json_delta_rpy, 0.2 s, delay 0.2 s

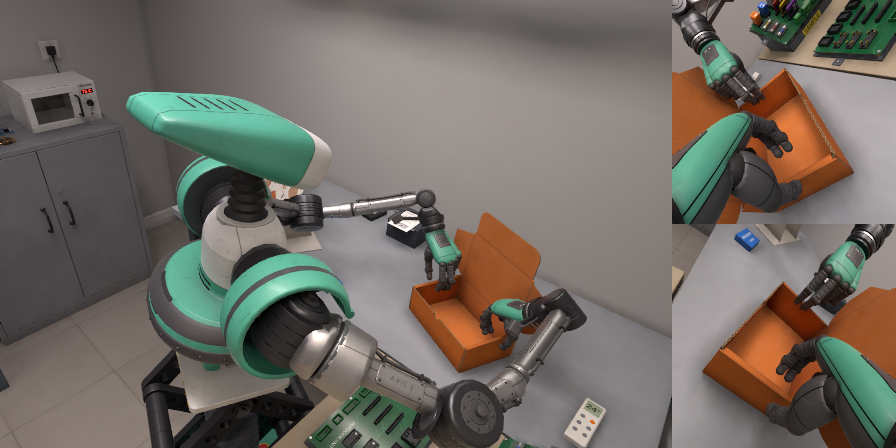R 564 -191 85, 6 6 -100, 0 100 6, 35, tips 15 23 125, 23 74 125, 7 72 125, -10 40 62, -22 40 56. L 544 22 96, 2 -5 -100, 3 100 -5, 35, tips 15 -22 124, 24 -72 125, 6 -72 125, -10 -41 62, -22 -40 56. Base. Camera -129 -663 843, 39 75 -54, 90 -44 5

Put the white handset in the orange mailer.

{"right": {"position": {"x": -3.7, "y": -23.5, "z": 4.9}, "rotation": {"roll": -0.3, "pitch": 0.5, "yaw": -11.2}, "grip": 0.60, "thumb": {"thumb_x": 0.1, "thumb_y": -11.1, "thumb_z": 0.0}, "index": {"index_x": 0.2, "index_y": 11.0, "index_z": 0.2}, "middle": {"middle_x": 0.5, "middle_y": 11.2, "middle_z": 0.0}}, "left": {"position": {"x": -7.1, "y": -16.4, "z": 5.6}, "rotation": {"roll": -11.1, "pitch": 0.1, "yaw": 1.0}, "grip": 0.42, "little": {"little_x": -0.4, "little_y": -0.1, "little_z": 1.1}}}
